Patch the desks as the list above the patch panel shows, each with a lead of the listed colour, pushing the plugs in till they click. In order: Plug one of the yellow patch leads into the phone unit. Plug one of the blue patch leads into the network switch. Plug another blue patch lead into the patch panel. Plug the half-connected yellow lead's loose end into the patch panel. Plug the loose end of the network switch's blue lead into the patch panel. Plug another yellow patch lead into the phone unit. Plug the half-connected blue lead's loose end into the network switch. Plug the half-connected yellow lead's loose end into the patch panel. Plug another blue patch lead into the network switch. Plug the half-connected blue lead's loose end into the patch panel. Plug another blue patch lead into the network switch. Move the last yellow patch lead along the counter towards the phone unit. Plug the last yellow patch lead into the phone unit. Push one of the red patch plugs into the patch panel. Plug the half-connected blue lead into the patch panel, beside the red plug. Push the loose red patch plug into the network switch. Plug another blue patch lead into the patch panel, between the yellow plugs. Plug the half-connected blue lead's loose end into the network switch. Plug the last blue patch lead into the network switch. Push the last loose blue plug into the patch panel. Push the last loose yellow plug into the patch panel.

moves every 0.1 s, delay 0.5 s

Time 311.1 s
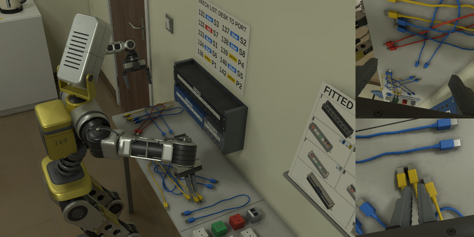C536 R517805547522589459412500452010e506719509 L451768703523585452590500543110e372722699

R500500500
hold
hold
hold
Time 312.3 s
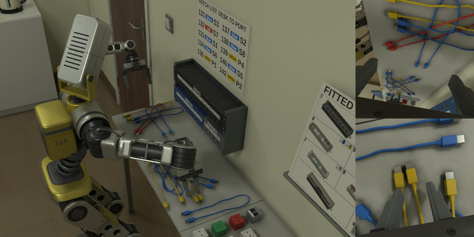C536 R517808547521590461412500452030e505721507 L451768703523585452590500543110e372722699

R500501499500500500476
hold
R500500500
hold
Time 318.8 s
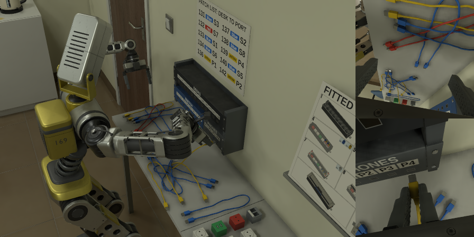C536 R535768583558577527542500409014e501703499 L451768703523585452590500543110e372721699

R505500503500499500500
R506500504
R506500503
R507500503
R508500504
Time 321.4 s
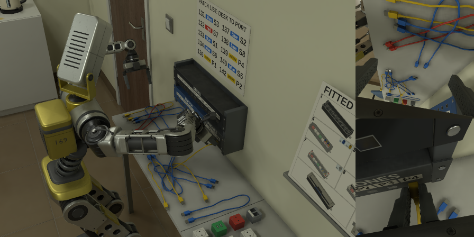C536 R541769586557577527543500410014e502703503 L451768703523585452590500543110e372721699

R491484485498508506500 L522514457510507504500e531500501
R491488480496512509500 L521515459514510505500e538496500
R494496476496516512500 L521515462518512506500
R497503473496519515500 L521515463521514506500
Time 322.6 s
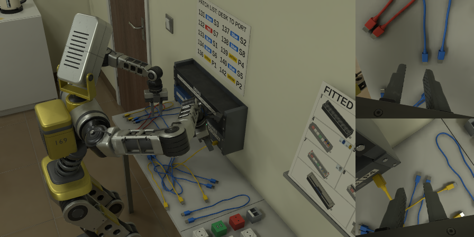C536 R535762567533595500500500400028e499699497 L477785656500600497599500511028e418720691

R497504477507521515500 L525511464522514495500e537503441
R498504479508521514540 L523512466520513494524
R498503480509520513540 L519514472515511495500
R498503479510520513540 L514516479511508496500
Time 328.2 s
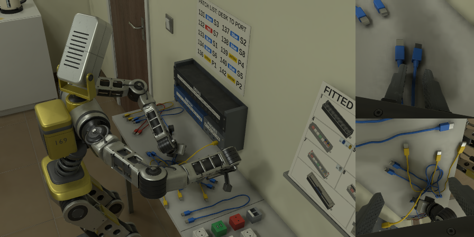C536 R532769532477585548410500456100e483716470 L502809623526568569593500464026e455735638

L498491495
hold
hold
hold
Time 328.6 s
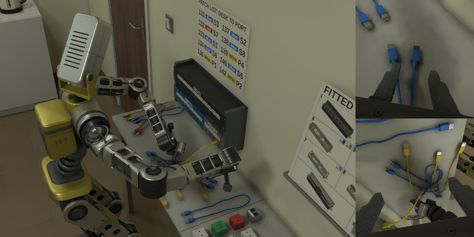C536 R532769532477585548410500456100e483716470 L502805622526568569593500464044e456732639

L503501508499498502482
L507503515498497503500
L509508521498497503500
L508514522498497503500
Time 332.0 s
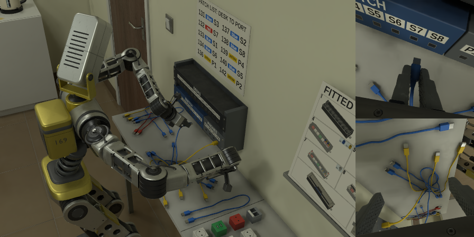C536 R532769532477585548410500456100e483716471 L513769620559571539555500416014e449705658

L501502501
hold
hold
L503500500
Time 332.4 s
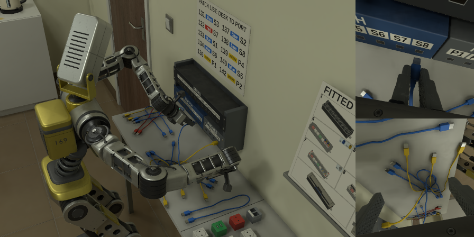C536 R532769532477585548410500457100e483716470 L518769620563571532545500411014e448705660

L506499501499501500500
L507499502499502500500
L507500503
L507500503
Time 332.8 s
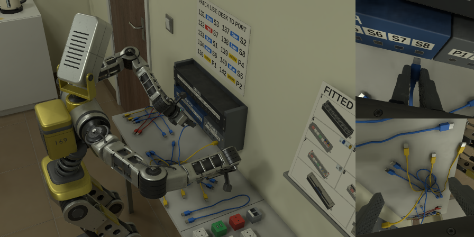C536 R532769532477585548410500456100e483716470 L518770620563571531544500410014e448705660

L508500503
L510501505
L512500505
L513500506
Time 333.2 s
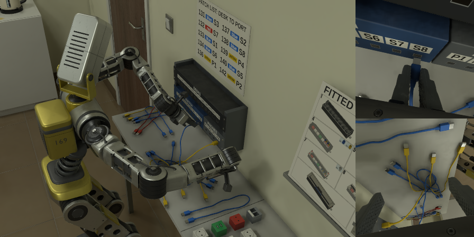C536 R532769532477585548410500457100e483716470 L520770620563571530543500410014e448706660

L515500507
L515501507500500497500
L514501507
L511501505
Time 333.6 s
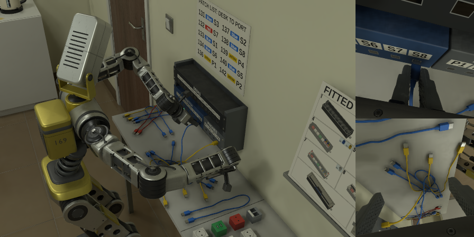C536 R532768532477585548410500456100e483716470 L522769621563572530543500410014e448706660

L508500504
hold
L508500504
hold
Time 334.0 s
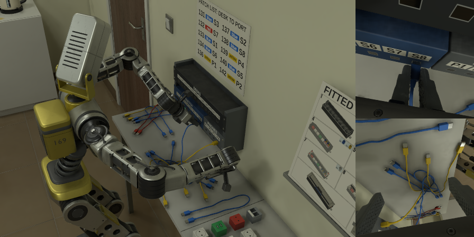C536 R532768532477585548410500456100e482716470 L523769621562573530543500410014e448706660

hold
L510501505501500497500
L513501506502500495500
L516501507502500495500
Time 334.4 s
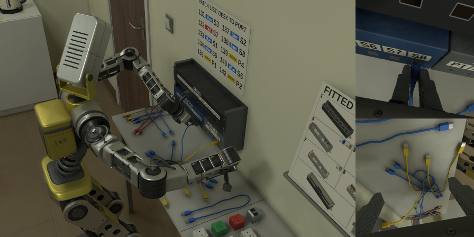C536 R532768532477585548410500456100e483716470 L523769622562572530543500410014e448706660

L517501508501500495500
hold
hold
hold
L509500504501500498500
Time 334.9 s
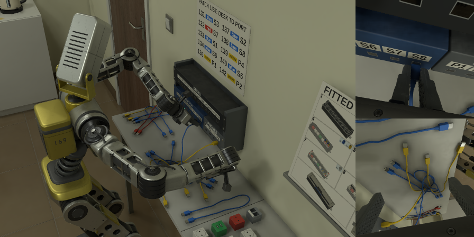C536 R532768532477585548410500456100e483716470 L523770622564570531543500410014e448707660

L505500503500500499500
L504500502
hold
hold
L501500500500500500500
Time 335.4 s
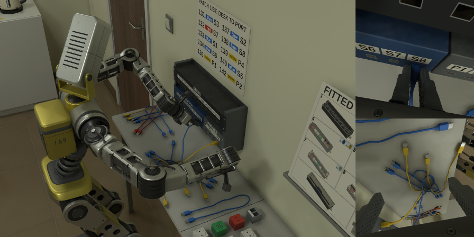C536 R532768532477585548410500456100e483716470 L524770622565569531543500410014e448707660

hold
hold
hold
L500500500
hold
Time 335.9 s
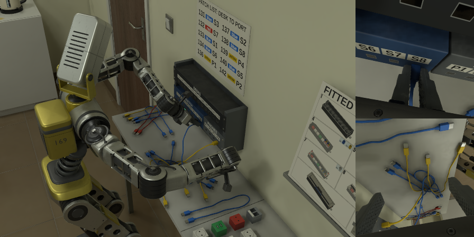C536 R532768532477585548410500457100e483716470 L524770622566569531543499410014e448707660

hold
hold
L500500500500500500510
L500500500500500500509
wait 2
L500499500
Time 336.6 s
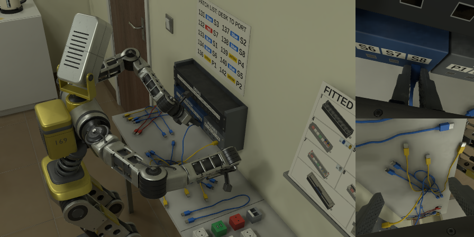C536 R532769532477585548410500456100e483716470 L524770622566569531543500410014e448707660

L499494499
L496489499
L488484497500497500500
L481483496500493501505
L476488495499488502500
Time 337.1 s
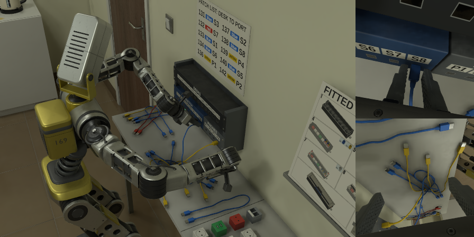C536 R532769532477585548410500456100e483716470 L524770622566569531543499410023e448707660

L473496497498482502500
L472506500498477503500
L472514500498474504500
L472518501497472504500
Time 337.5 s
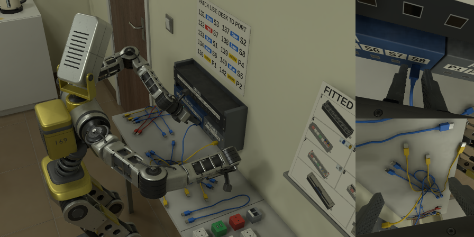C536 R532769532477585548410500456100e483716470 L522766622565569532545499411023e447704660

L472519501496471503500e508514487
L472520500496471503500e507508485
L472520499496472502500e505501486
L472519499496472502500e504499487
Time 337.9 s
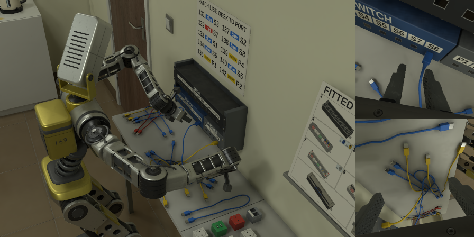C536 R532769532477585548410500456100e483716471 L510763620553571545565499424028e449703657

L472519499495472501500e503505493
L472519498495472501500e502505496
L472520498495472500500e501504499
L473519496495472499500
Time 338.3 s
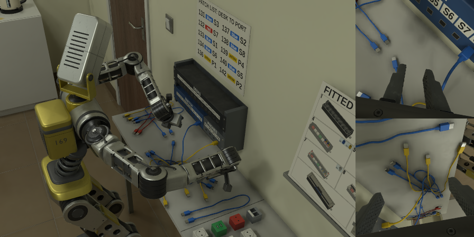C536 R532769532477585548410500456100e483716471 L498771620527577558591500458028e453708650

L475521496495472500500
L478523497496473500500
L482525497496475499524
L487526497497480498500
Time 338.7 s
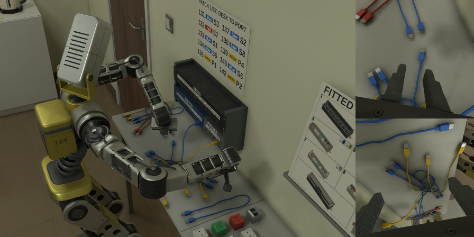C536 R532769532477585548410500456100e483716470 L486780620501581559600500499028e454709647

L492525498498485499500
L496520499499491499500
L498515500
L499508500
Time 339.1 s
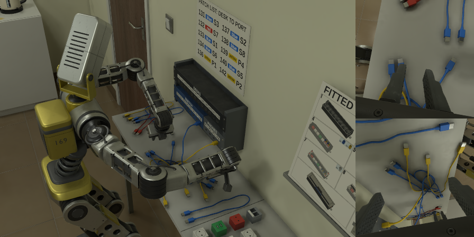C536 R532769532477585548410500456100e483716470 L475789618479584549592500539028e454715649

hold
hold
L501500499499499500460
L505500495499496499460e502499495
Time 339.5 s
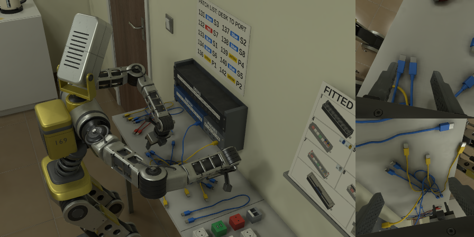C536 R532769532477585548410500457100e483716470 L471799617470586540580500560052e453723651

L510502491499492499463e504501489
L510508491500491499500e502507491
L507515495500493499500e501512493
L502517499500496499500
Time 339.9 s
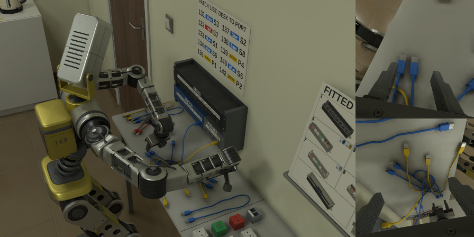C536 R532769532477585548410500457100e483716470 L471801617470586540580500560052e453724651

L499517501
L498514502
L499510502
hold
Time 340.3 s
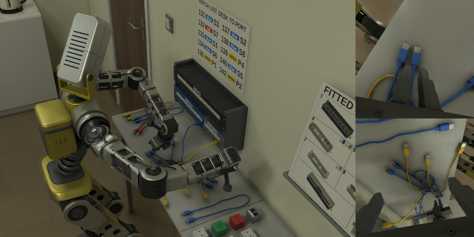C536 R532769532477585548410500456100e483716470 L474804614467587536573499569012e454725648

L500501500500500500531
hold
hold
hold
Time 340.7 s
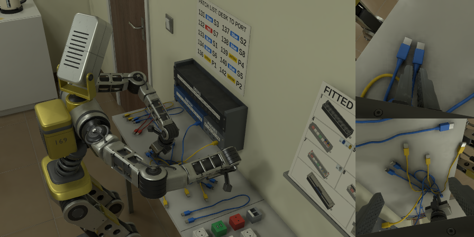C536 R532769532477585548410500456100e483716471 L474810614467587535571499570009e454730647

hold
hold
L500500500500500500496
L498500502
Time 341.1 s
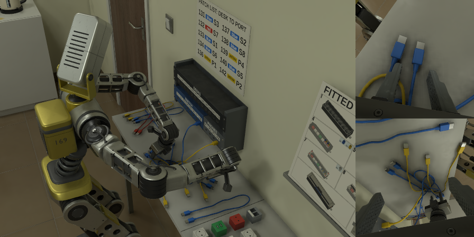C536 R532769532477585548410500456100e483716471 L474811615467587535571499570040e454731647

L496500505500500500494
L494500507
L493500507500500500494
L494500506
L495500505
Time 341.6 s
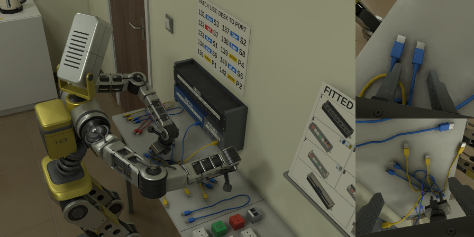C536 R532769532477585548410500456100e483716471 L474811615467587535571499570036e454731647

L497500503
hold
hold
L500500500500500500476
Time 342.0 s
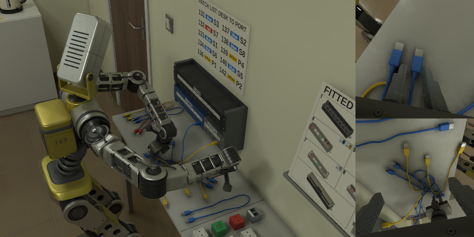C536 R532769532477585548410500456100e483716471 L471811617467587535571499570024e453730651

hold
hold
hold
hold
